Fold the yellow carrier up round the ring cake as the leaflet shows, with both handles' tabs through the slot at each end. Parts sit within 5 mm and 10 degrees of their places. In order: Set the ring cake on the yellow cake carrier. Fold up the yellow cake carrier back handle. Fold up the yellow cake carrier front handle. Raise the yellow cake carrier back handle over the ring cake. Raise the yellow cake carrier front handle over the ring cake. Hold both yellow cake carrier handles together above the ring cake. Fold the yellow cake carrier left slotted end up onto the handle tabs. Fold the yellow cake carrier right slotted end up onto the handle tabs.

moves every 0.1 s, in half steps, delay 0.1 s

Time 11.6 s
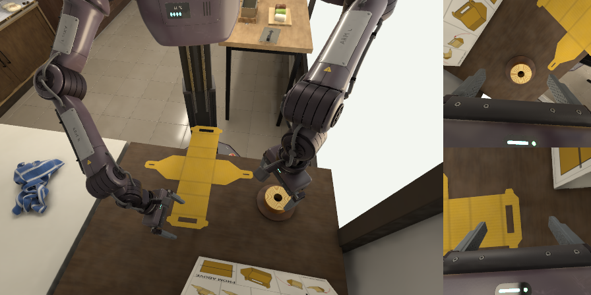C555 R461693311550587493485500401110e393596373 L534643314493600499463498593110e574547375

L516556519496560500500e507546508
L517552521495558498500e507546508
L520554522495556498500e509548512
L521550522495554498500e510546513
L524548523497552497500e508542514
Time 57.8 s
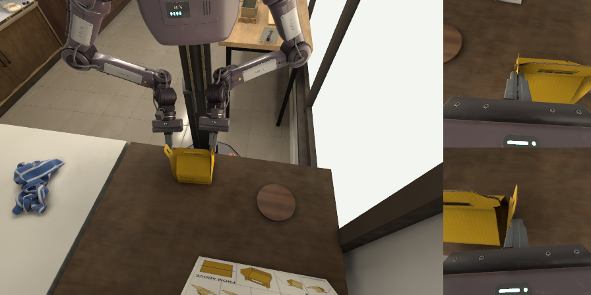C555 R449686376500575434400500499000e378612432 L491677369490574434401499514001e570618440

R500498500
Re500502494
hold
hold
hold
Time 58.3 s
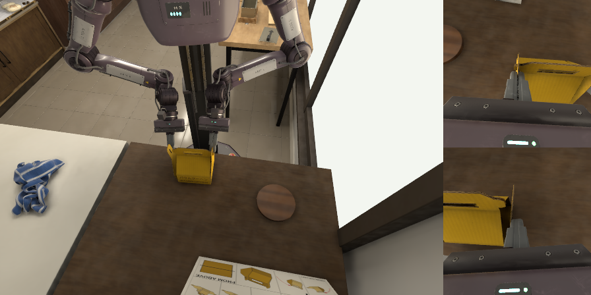C555 R449686376500575433400500499000e378613432 L491677370490574434401499514001e570618440

hold
R503498503
R507498502
R512498502
R511498500499498498500
R511498500
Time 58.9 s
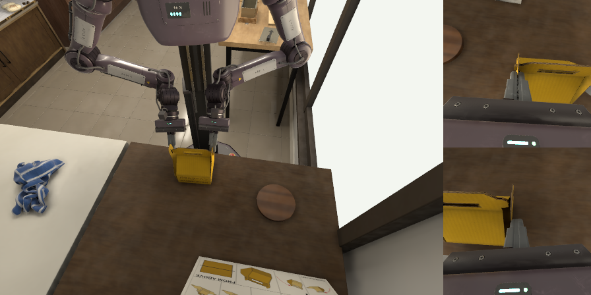C555 R451685376500575433400500499000e379614432 L491677370490574434401499514001e570618440

R511498500500500500500
R513498501
R513498501
R513498499
R511498500
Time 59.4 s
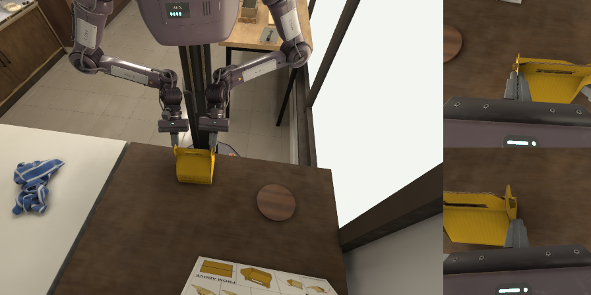C555 R454685376501575433400500498000e382615432 L491678370490574434401500514000e570618440

R506498500 L499498503500500500500
hold
hold
R489498504
R474498506498500501510 L499498503500502500520
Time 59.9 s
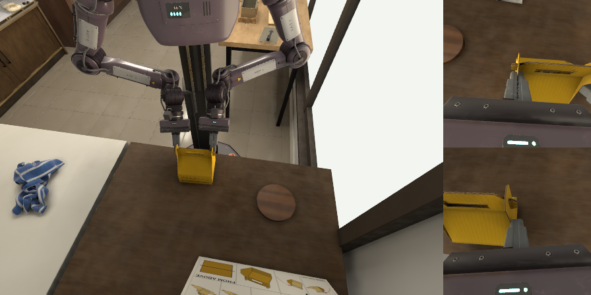C555 R455685375501575434400500499000e383616432 L491678370491574434401500513000e569619440

R460496507
R454488508500500500531e455468490
R441480508
R428476509499500498538
R427476511
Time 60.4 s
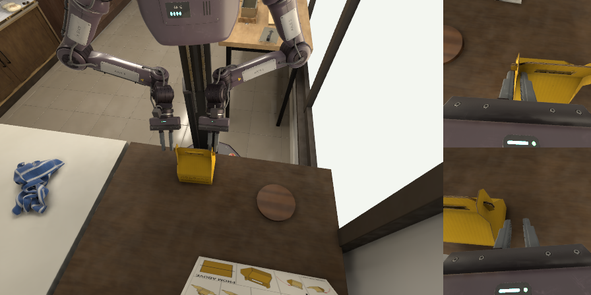C555 R444683377501575433400500499028e373608431 L491677370491574434401500514018e570618440

R432478512500500500518 L500498504
R447482508 L503494518
R465486505 L504490533
R483492505 L509488539
L514482540500500500515
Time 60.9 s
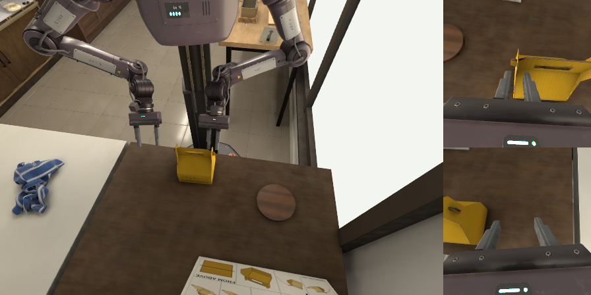C555 R427677378501575433400501498060e359593429 L491676373491575434401500514020e570618442

L530468531
L548456524500500500532
L558448522
L560444522498500501536e559452507
L550454519
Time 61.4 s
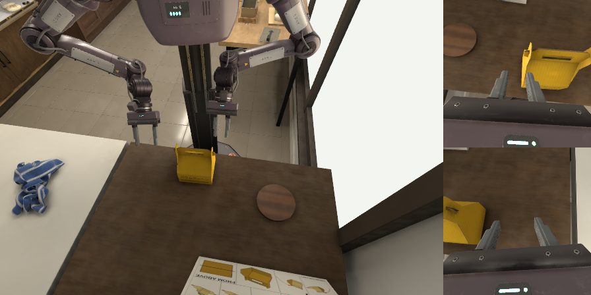C555 R426677379501574433400500498060e359592429 L500667381490575434401500515038e580611447

L535468512
L516482509
hold
hold
L500500500
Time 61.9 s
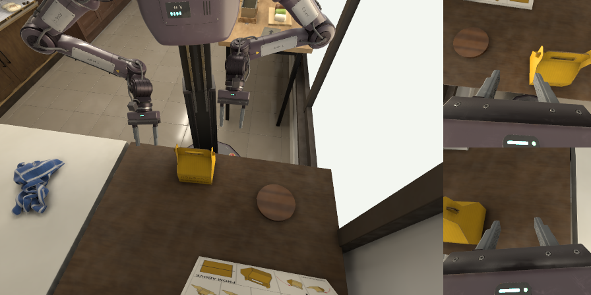C555 R427677379501574433400500498060e359593429 L508659384490574434401500515060e588603448

hold
hold
hold
L501500502
hold
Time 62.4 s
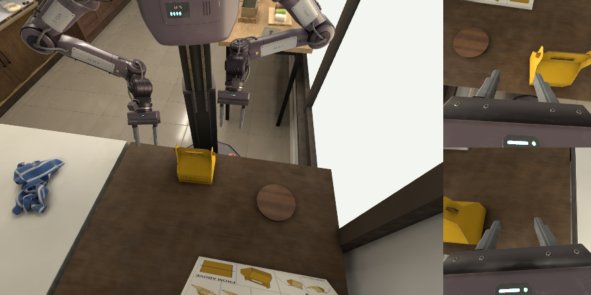C555 R427677379501574433400500499060e359593429 L508659384490574434401500514060e588604448

hold
hold
hold
hold
hold
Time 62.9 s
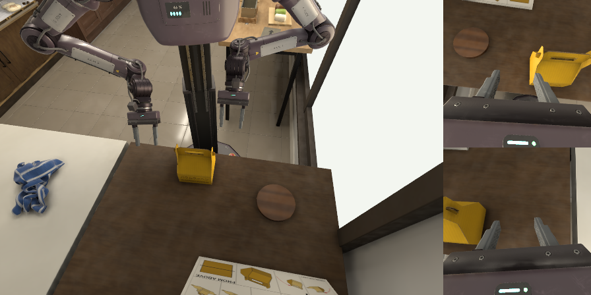C555 R427677379501574433400500498060e359593429 L508659384490574434401500514060e588604448

done
